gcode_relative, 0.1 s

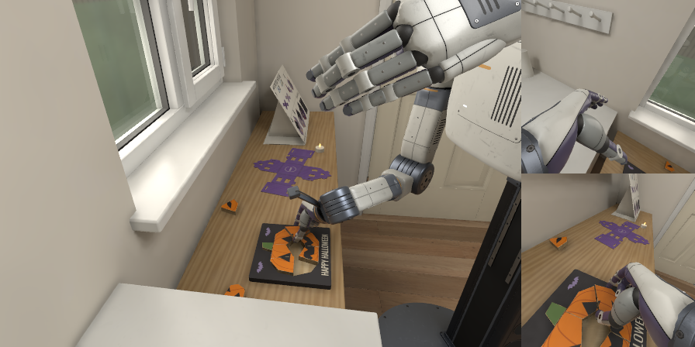R 451 -174 753, 40 -13 -91, -26 -97 2, 30, tips 14 13 124, 15 73 126, 6 43 69, -10 41 61, -21 39 56. L 473 171 1268, 38 -66 -65, -89 -44 -8, 96, tips 15 12 123, 21 -106 124, 4 -106 125, -13 -107 122, -28 -104 102. Base. Camera 627 504 1355, -11 -85 -51, -99 15 -5

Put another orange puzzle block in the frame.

T1 G91 G1 X0.1 Y0.4 Z0.9 A0.0 B0.0 C0.0 S33.4
T1 M100 (thumb) -0.5 -2.6 0.0
T1 M100 (index) -0.1 2.8 0.1
